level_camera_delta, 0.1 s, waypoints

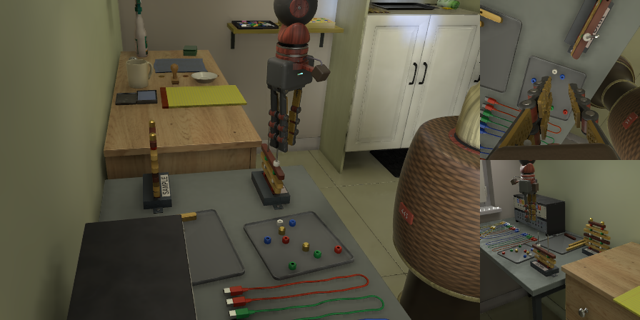R 111 384 843, 1 100 0, 75 -1 66, 26. Base. Camera 1384, 1 46 89, 100 -3 0

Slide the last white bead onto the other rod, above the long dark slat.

R500520490500527500500 B500500500
